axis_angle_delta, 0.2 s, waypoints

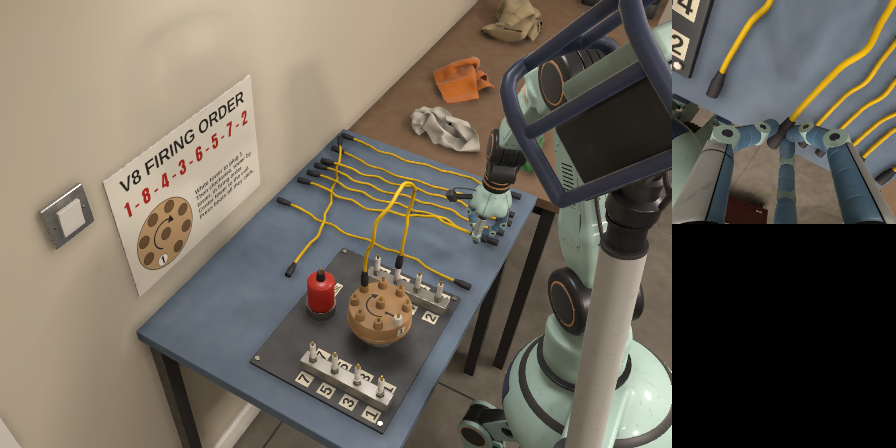R 236 -240 888, 6 4 -100, 4 -100 -3, 7, tips 0 -15 145, 5 7 141, -6 8 141. Base. Camera -7 830 1904, 37 -63 -69, -86 -52 1

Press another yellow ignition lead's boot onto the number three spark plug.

position: 1.3 0.6 1.4; rotation: -0.40 -0.47 0.78 2.5; gripper: 0.5; thumb: 0.0 2.2 -1.3; index: -1.7 -1.5 -1.5; middle: 1.5 -1.3 -1.2
base: 0.0 0.0 0.0
